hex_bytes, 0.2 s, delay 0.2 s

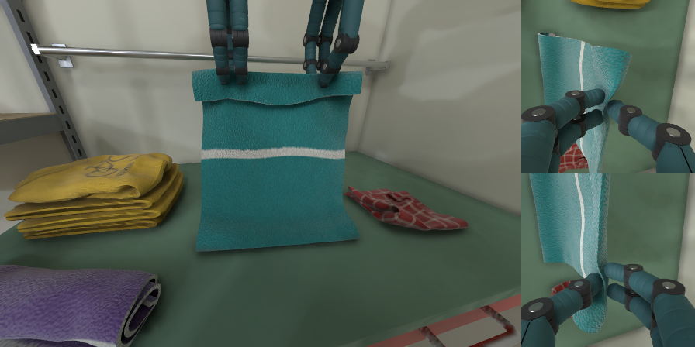R 92 -30 305, -4 96 28, -17 -28 94, 1, tips 0 -13 146, 12 5 146, -12 5 146. L -41 -32 288, -3 96 28, -14 -28 95, 1, tips 0 7 145, 12 -11 146, -12 -11 146. Base. Head 0 24. Camera 1073, 0 41 91, 100 0 0

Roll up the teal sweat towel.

80679F702800800800FFF8008008008008008008008008008007A2705800800800FFF800800800800800800800800800800800800800800
